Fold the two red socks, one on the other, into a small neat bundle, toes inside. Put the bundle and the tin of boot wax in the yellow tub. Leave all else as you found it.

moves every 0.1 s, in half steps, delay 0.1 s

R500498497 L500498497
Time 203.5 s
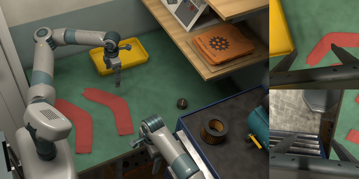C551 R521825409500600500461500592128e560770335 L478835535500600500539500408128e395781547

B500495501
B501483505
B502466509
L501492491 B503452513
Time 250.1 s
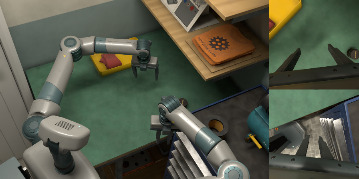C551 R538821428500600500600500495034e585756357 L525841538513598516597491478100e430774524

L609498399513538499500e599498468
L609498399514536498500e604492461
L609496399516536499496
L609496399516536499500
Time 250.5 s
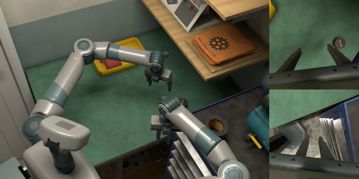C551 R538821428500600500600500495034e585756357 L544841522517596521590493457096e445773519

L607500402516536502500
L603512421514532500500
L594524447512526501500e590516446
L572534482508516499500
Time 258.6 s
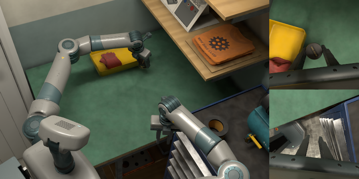C551 R538821428500600500600500495034e585755357 L519847574522594526577500436057e425779525

L408496626e486516502
L413496622e498516499
L423496605e508516499
L439498582e517514497
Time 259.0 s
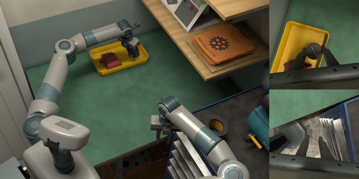C551 R538821428500600500600500495034e585756357 L504847595522594525577499436057e421781526

L462496549
L482496522
hold
hold
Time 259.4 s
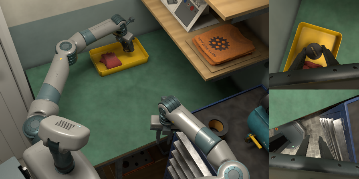C551 R538821428500600500600500495034e585756357 L498847604522594526577500436057e422783526

hold
hold
hold
L502496494
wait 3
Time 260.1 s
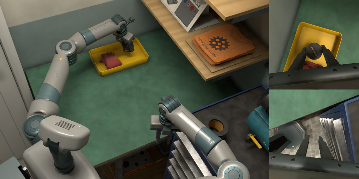C551 R538821428500600500600500495034e585756357 L498847604521594526577500436057e422783526

hold
L500510497
L498526499501502498500
L500544500
L500552503
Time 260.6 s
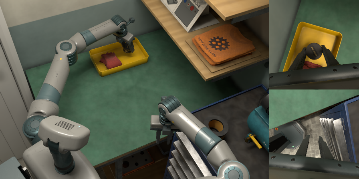C551 R538821428500600500600500495034e585756357 L498849604522594526577500436057e422784526

L502552501
L503548502
L503538500
L503528500
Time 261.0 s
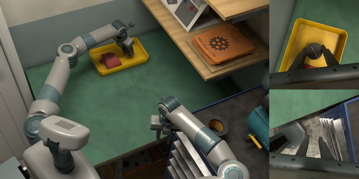C551 R538821428500600500600500495034e585756357 L498858605522594526577500436057e423789526

L500516497
hold
L500498497
hold
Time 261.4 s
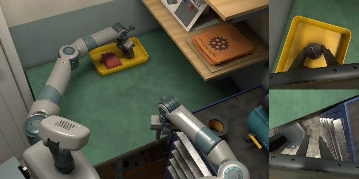C551 R538821428500600500600500495034e585756357 L499862605522594526577500436057e424791526

hold
hold
L500496497500498500510
L500496497500496500523
hold
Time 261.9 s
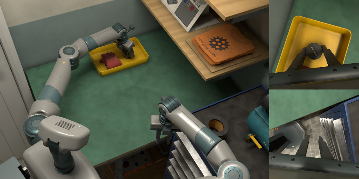C551 R538821428500600500600500495034e585756357 L499862605522594526577500436077e424791526

L498494496
L496474492
Re502504501 L490448486e489470502
L485416477
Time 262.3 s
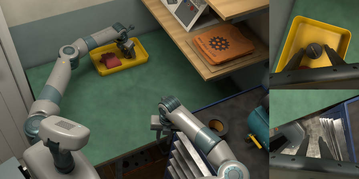C551 R538821428500600500600500495034e585756357 L499861605522594527578500437080e424791526

L480396463500502500505
L474392437
L468400411499502502506
L464414388e402456496
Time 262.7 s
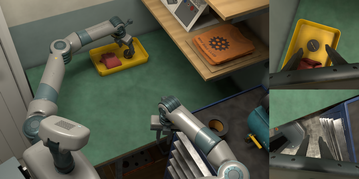C551 R538821428500600500600500495034e585756357 L495845598522594527577500436092e416782527

L463424373499500502506e404462493
L460432366e413468492
L462436367497500500503e419476489
L467446385e438482490
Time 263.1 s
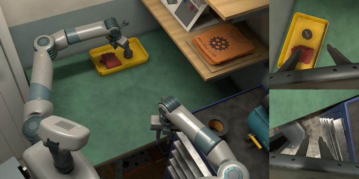C551 R538821428500600500600500495034e585756357 L489833579522594527577501437101e399775526

L475456408e457486491
L483474441
hold
hold
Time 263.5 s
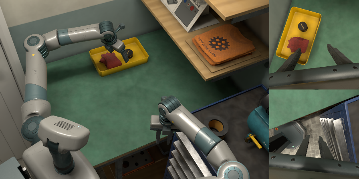C551 R538821428500600500600500495034e585756357 L485826565522594527577500437101e389773524

hold
hold
L501496496
hold
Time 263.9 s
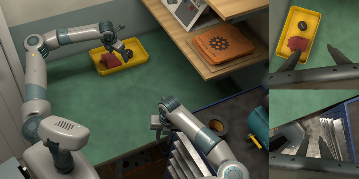C551 R538821428500600500600500495034e585756357 L485826564521594526577500436101e389773524

hold
hold
hold
hold
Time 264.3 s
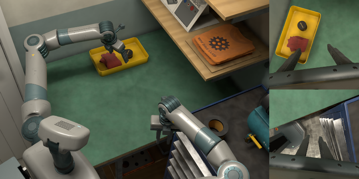C551 R538821428500600500600500495034e585756357 L485826564521594526577500436101e389773524

hold
hold
hold
hold
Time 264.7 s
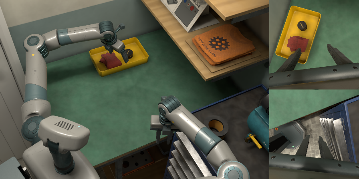C551 R538821428500600500600500495034e585756357 L485826564521594526577500436101e389773524

done
